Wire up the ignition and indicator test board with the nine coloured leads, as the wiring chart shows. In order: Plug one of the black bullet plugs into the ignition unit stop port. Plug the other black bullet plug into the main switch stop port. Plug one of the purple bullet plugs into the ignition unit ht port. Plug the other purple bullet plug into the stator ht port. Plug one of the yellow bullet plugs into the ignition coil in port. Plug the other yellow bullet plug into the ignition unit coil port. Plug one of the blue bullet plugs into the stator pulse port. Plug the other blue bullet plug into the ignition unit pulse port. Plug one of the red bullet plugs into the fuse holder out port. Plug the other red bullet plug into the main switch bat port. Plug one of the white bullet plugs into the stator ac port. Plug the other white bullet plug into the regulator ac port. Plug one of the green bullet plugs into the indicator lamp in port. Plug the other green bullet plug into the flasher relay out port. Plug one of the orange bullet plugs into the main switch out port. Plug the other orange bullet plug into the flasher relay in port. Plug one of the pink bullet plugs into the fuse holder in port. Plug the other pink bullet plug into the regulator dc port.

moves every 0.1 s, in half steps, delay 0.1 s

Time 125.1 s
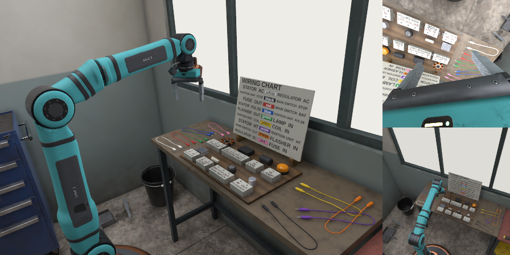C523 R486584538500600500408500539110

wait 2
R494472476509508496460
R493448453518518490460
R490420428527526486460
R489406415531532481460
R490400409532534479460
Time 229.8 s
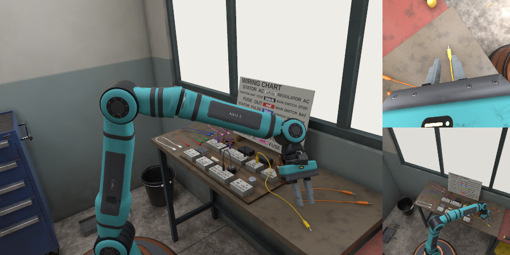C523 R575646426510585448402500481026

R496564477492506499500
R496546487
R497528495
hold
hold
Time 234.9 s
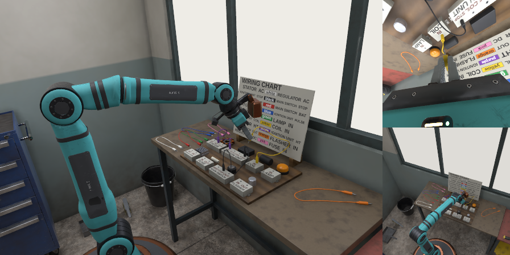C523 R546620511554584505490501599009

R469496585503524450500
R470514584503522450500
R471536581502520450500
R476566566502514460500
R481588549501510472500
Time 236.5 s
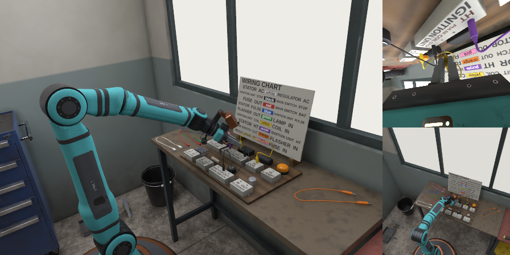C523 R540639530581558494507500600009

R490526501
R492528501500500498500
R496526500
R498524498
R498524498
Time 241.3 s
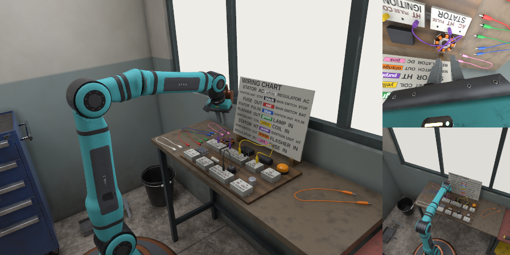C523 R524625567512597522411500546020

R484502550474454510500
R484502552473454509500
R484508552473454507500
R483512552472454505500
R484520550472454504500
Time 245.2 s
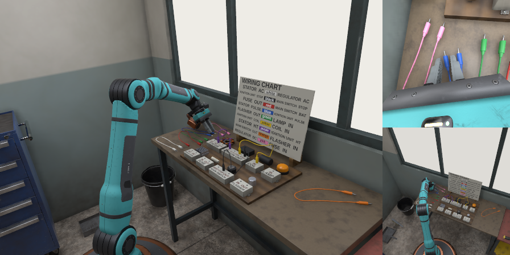C523 R512658611546582465440500420020

hold
R499498498500500500480
hold
hold
hold
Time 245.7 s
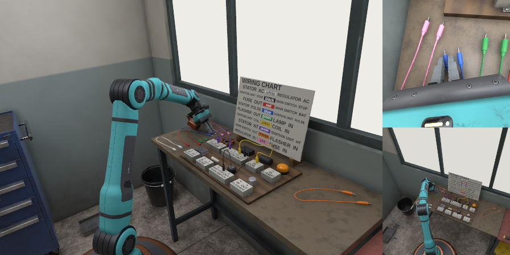C523 R512659612546582465440499420009

R499496498
R499486498
R497472500
R494454502
R491444504
R491452504
hold
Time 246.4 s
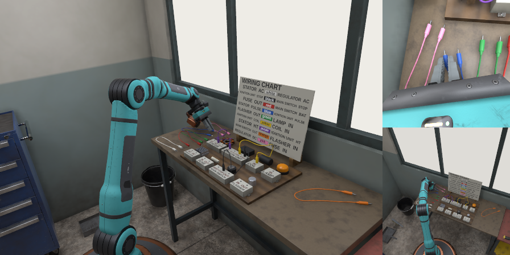C523 R511654612546582466441500420009

hold
hold
hold
hold
R497462492506506505500
R496426485511510512500
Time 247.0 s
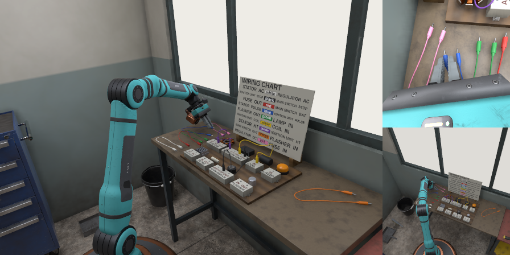C523 R510650612546582465440499420009

R494384479516516518500
R495362474520520523500
R494352474520524525500
R494346474522524526500
R494344473523524525500
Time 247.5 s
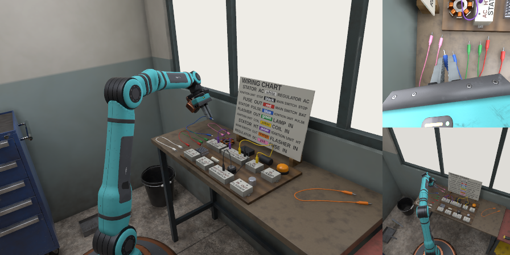C523 R510629609532590470432500427009

R493344473525524523500
R493344473526524522500
R492342473526524522500
R494342474527524521500
R495342475528524520500
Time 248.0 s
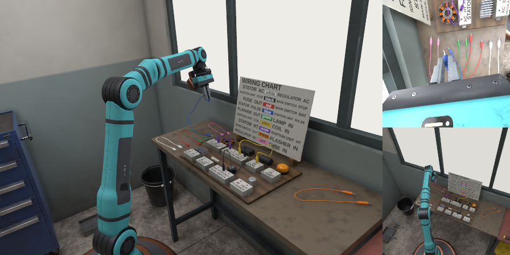C523 R509600604514597482421500438009

R495342474528524519500
R495340477528524520500
R492340476530524520500
R487342483532524517500
R472350493534526517500
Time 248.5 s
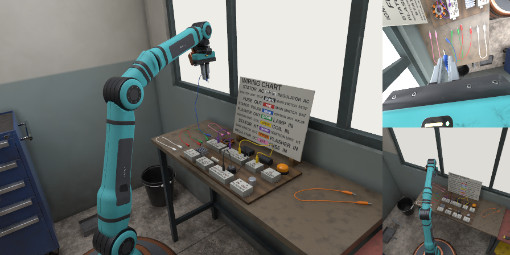C523 R508574600501600498413500450009

R451360508538528518500
R423384529540530518500
R400410547541532516500
R379442565542530515500
R367468575540528512500
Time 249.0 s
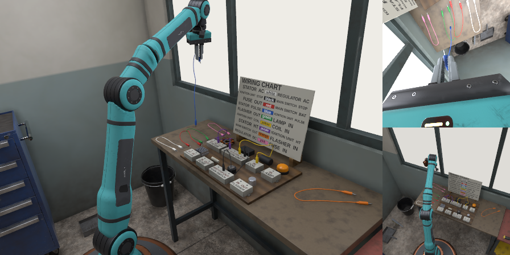C523 R497548603492597524405500468009

R364500581541528511500
R367528577543530508500
R383562567546530507500
R407588547546532505500
R447612516544532505500
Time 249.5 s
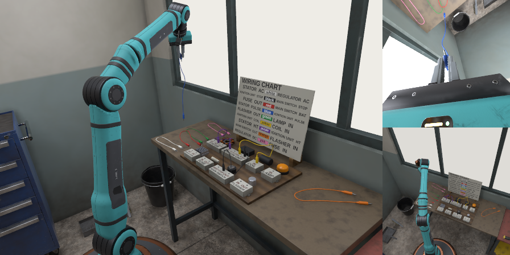C523 R474551618493586550401500486009

R486626484542532503500
R524624450538532501500
R553614424534532497500
R572596404530532496500
R586582393526530495500
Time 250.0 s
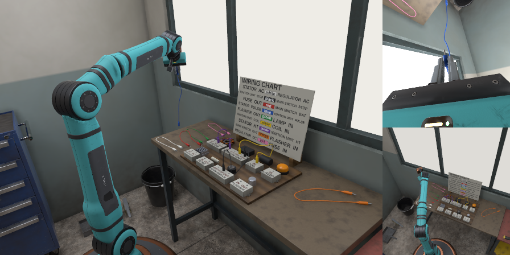C523 R472570615502572569400499504009

R591572386522530496500
R595570384518528496500
R594574387514528496500
R593580389509528496500
R591588392507528496500
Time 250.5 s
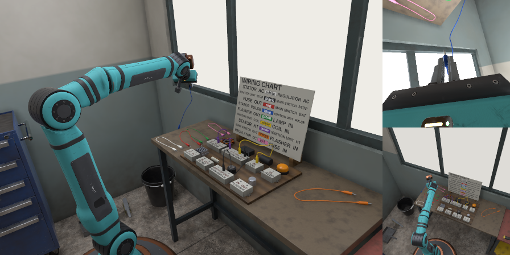C523 R489584595517561578402499522009

R586596395505528497500
R584604398501528498500
R582608403499528498500
R581612404497528499500
R580614406497528499500
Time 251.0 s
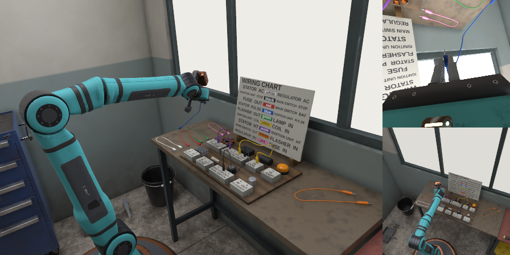C523 R505601576531557576408499538009

R577616408499526498500
R573620413499526498500
R557622429499520498500
R542622448497516499500
R523610469
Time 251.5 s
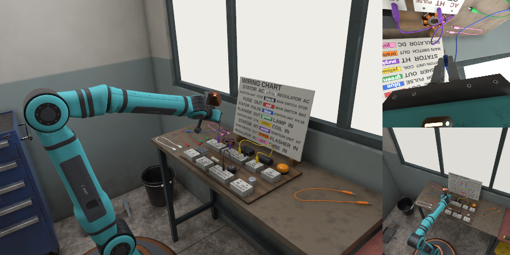C523 R519622560543557570415499553009

R511590484
R502558492
R499532496
hold
hold
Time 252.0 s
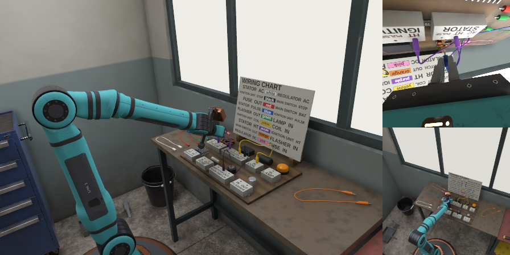C523 R522638557546558568417500556009

hold
hold
hold
hold
hold
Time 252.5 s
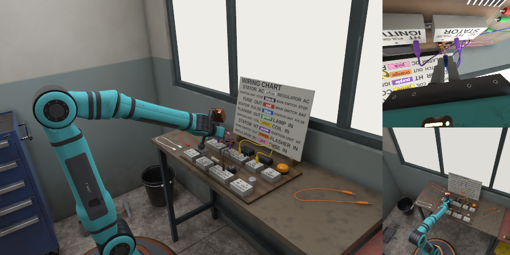C523 R522639556546558568417500556009

R497496499
hold
hold
R497498499
hold
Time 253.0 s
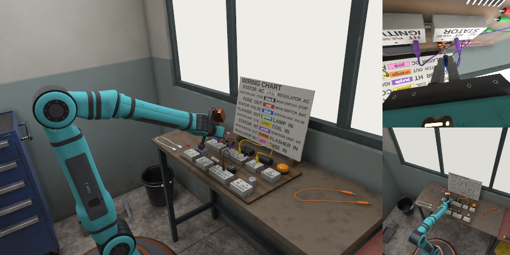C523 R522639557546558568417500556009

hold
R495510496502500499500
R493520493503500498500
R492526491
R496526493
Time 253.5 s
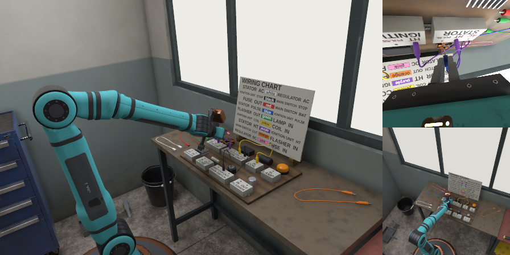C523 R522640556546557568417500556009

R497524495
R498526497
R499524498
R499524498
R497524499
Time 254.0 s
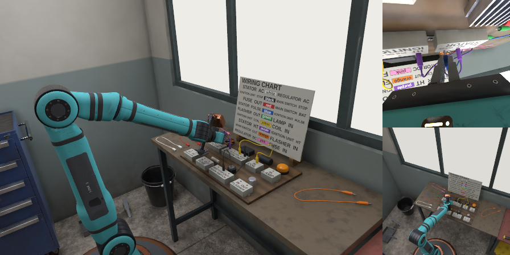C523 R522645556546556568417500556009

R497524499
R497520499
hold
R497508499
R497496499
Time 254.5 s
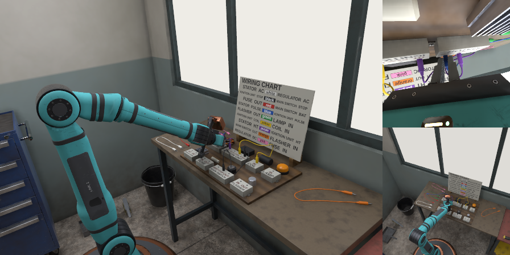C523 R521648556547555569417500556009

hold
hold
hold
hold
R497496499500500500510
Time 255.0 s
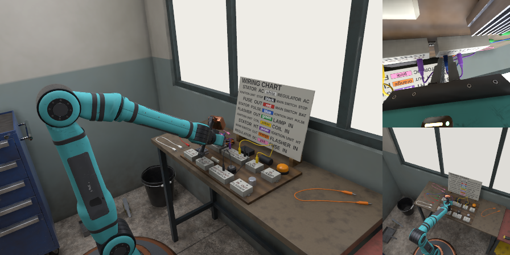C523 R522648556546557568417500556009

hold
R499496498
hold
R498492497
R489472483
R479444473
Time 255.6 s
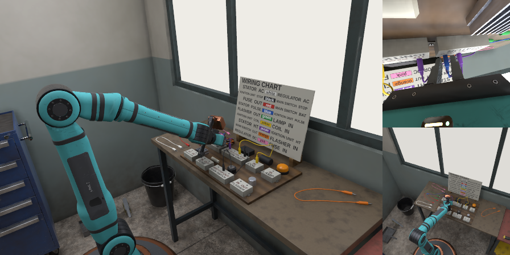C523 R521647555546557568417500556019

R474416476495500503500
R473398489488500508500
R475414510477500516500
R475442524467502522540
R475472534460504527540
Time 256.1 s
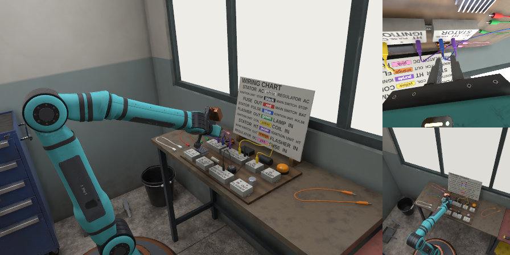C523 R517633554543563565417500556019

R473490539458508530540
R471498543456512532535
R470498545455514530500
R467500547456516531500
R467500549456518532500
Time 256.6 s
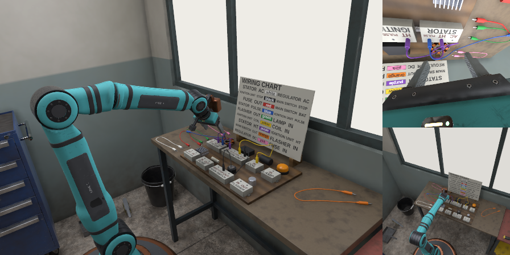C523 R512631562531585543420499560080

R466500551460522533500
R466498553461524534500
R464498554464528535500
R465498554467530535500
R463498553471534534500
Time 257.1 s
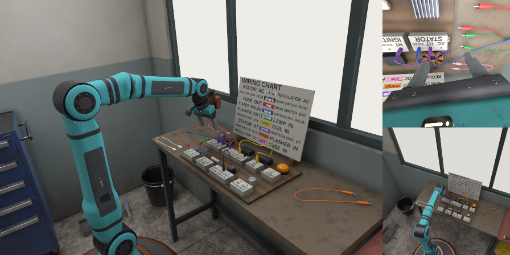C523 R506632571518597518428500570080

R463496553474536533500
R463496552477538533500
R464496553480540532500
R466496552482542532500
R465494551484544530500
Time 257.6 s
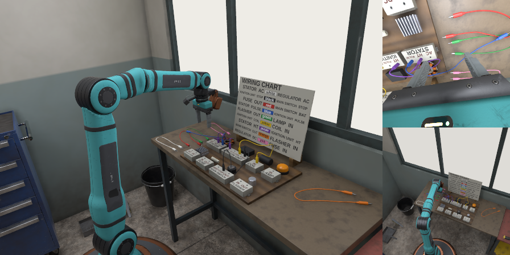C523 R500632581498600500447499585080

R466494550486546529500
R466494548490548526500
R466494546492550525500
R467494546496552524500
R467494545498552522500
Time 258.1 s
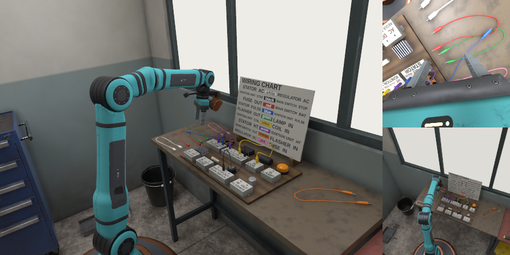C523 R494631590479598494474500597080

R469496543498554518500
R470494543500554516500
R470494540501554514500
R471494540502554514500
R471494539503554512500
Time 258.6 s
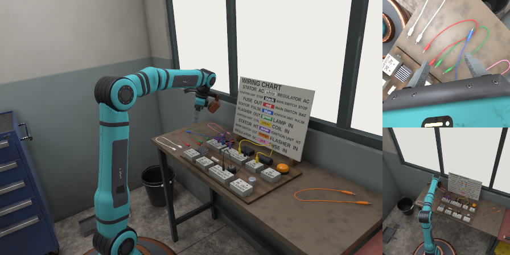C523 R488630599466594504512500599080

R471494537504556510500
R474494537504556507500
R473496535504556507500
R473496534504556505500
R474496534503556505500
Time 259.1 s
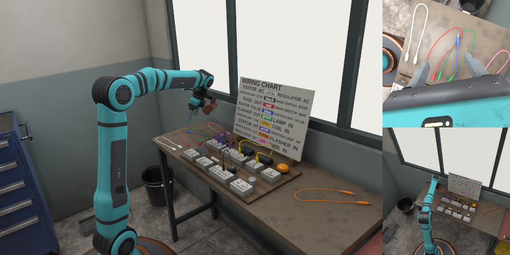C523 R483630606465592518546500589080

R475494533502556503500
R476496533502556503500
R476494531503554500500
R479494524503544500500
R486496514
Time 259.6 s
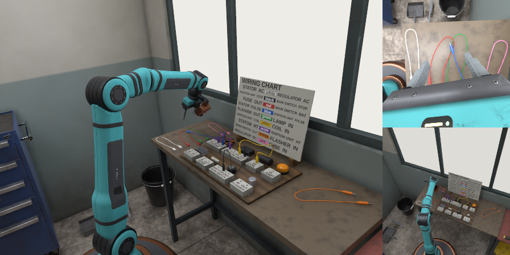C523 R479630612471591530572500569080

hold
hold
hold
hold
R498532509506488505460
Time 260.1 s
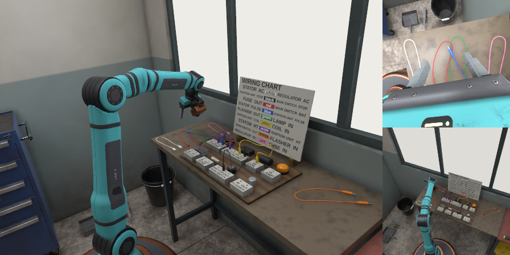C523 R478630614475591534580500560080

R496566519513474512460
R495598529519464517460
R495610532520458519480
R496606526518464519500
R494598520514470514500
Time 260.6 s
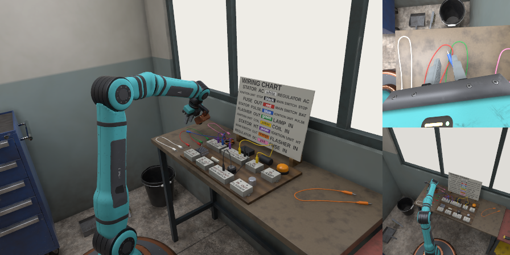C523 R477645619460584536566500575026

R495580512509480510500
R497560505
R498536501
hold
hold
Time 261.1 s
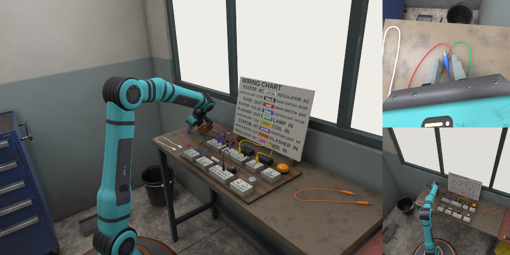C523 R477657620453581535559500580026

R499500498500500500474
hold
hold
hold
R497496500
R499486498
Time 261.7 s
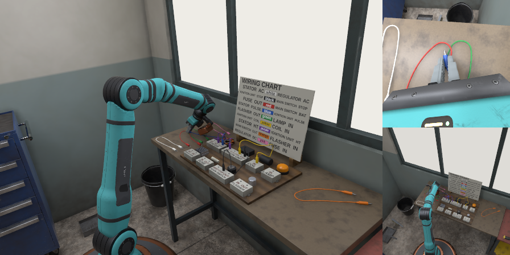C523 R477657620452581535559500580009

R500474497
R504454495
R507444492
R505450494
hold
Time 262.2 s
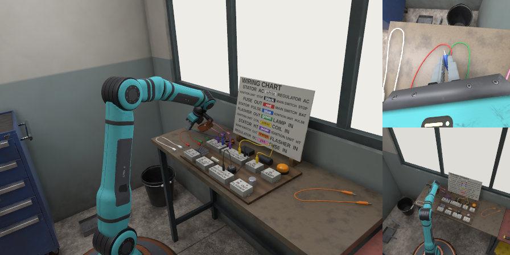C523 R478650620453581535560500580009

hold
hold
hold
R514486475493494490500
R530474453487488480500
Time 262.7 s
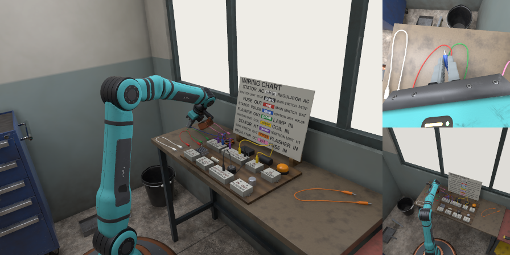C523 R478649619453581535559500581009

R545464432479482468500
R552460421476478463500
R555458417475476459500
R558458416476476458500
R557456415477476458500
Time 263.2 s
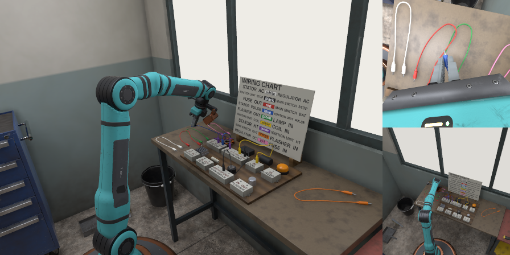C523 R486643607466592520550500587009

R558456415479476457500
R557456414480474456500
R556454414480474454500
R557454414482474453500
R556454413484476453500
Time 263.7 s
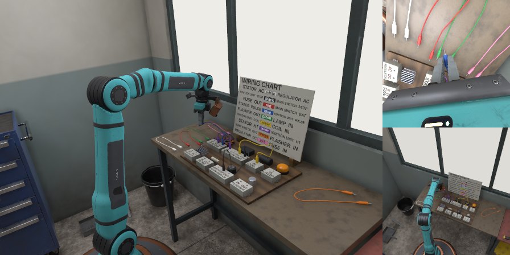C523 R497635592491599504535500594009

R558456413486476454500
R558458412487476454500
R558466413489474453500
R556472413490474451500
R557478414491474451500
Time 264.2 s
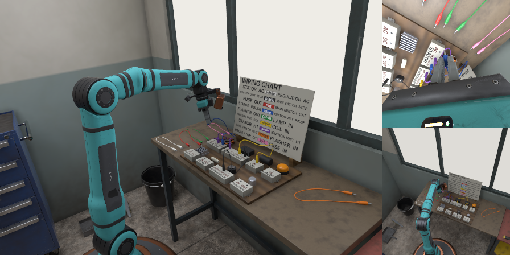C523 R509628574523597496518500598009

R555480415493476450500
R556482413495476452500
R556482413496476452500
R556482413498474452500
R555482415501474450500
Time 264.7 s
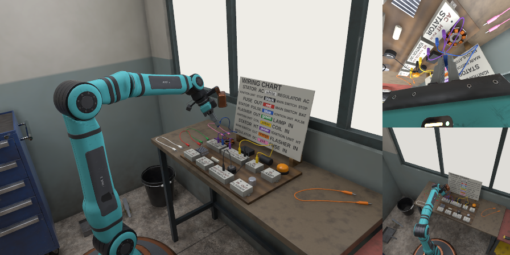C523 R520625559551586499503500600009

R556484415503474450500
R557488412504474450500
R556500412504476452500
R552518418505476454500
R539550436504482464500
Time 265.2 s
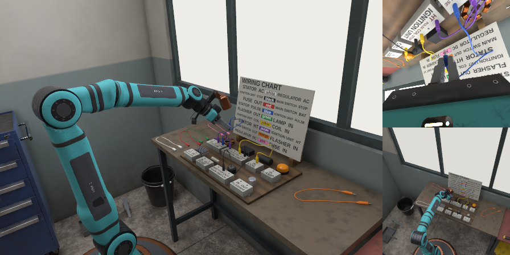C523 R531624543574566510487500599009

R524576457503486474500
R510586477
R504576489
R499552496
hold
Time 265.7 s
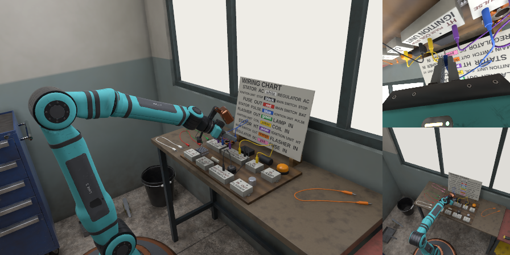C523 R535637537580558516481500598009

hold
hold
hold
hold
R495510497
R489520496
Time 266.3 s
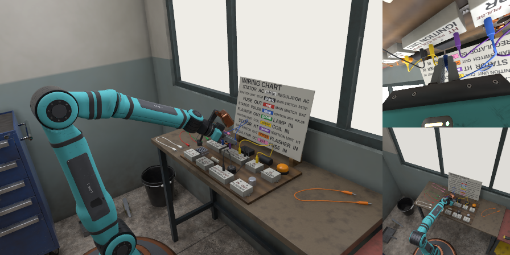C523 R535639537580558516481500598009

R489528496500500498500
R492526498
R496524499
R498524500
R498524498
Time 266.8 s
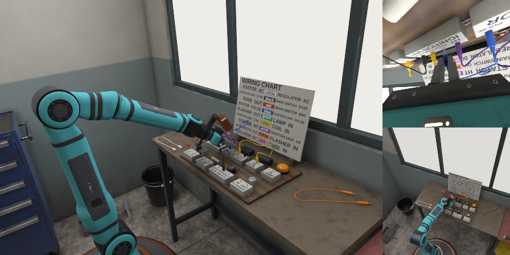C523 R533644537581557516481500598009

R498524498
R498524500
R498524500
R498520500
hold
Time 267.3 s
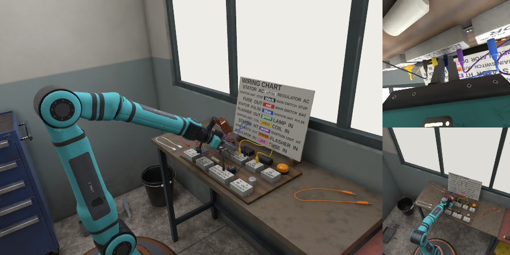C523 R533647537582556516481500598009

R498506498
R498498498
R498496498
hold
hold
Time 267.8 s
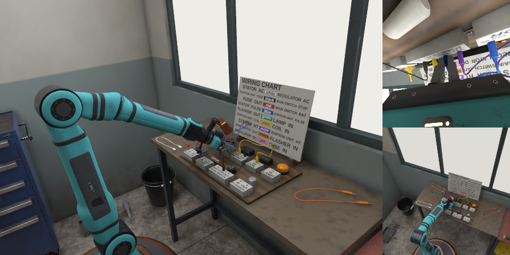C523 R533648537581557516481500598009

hold
hold
R498496500500500500511
hold
hold
hold
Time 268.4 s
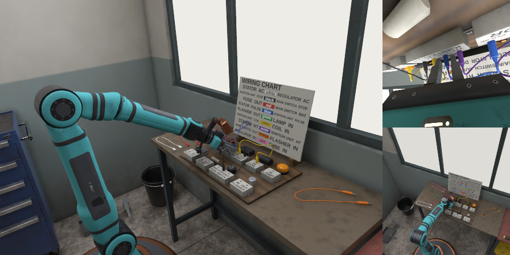C523 R533647537580557516481500598020

R489484496
R473460493
R460424494500498502500
R459390500499494504500
R461388511498484512500
R461414523494474519500
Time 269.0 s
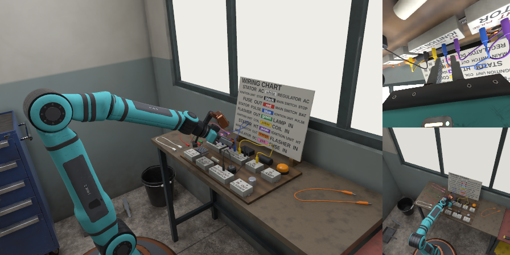C523 R529637537580558517479500598020

R458450534492464525540
R455478540491458529540
R453494544489454530540
R451498546487452529535
R450502546486452529500
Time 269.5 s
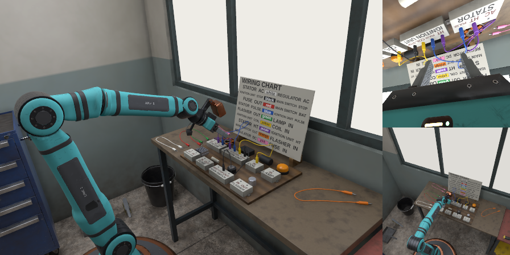C523 R520629544562573530455501589080

R450502546484452528500
R451502545482452527500
R450502546480452527500
R451502545478454526500
R451502545476454525500
